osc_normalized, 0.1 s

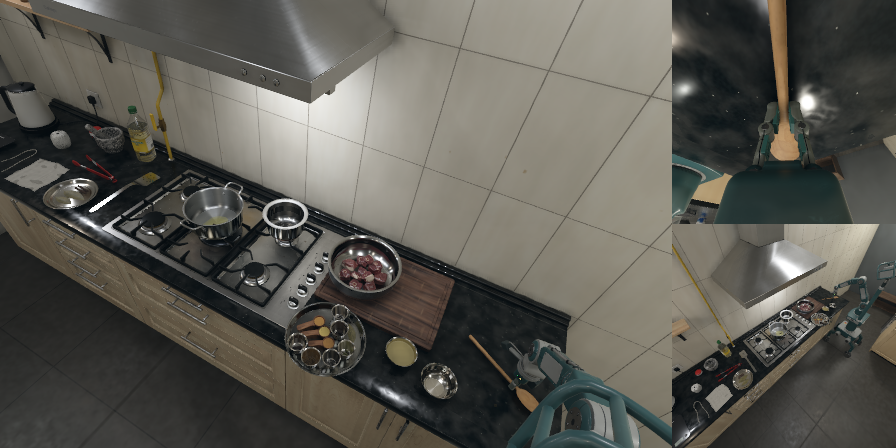R 503 66 900, 0 0 -100, 85 -53 0, 9. Base. Camera -262 401 2038, 66 30 -69, 49 -87 9

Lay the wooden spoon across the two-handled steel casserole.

[-0.002, 0.000, -0.011, 0.000, 0.000, 0.000, 0.08, 0.000, 0.000, 0.000]
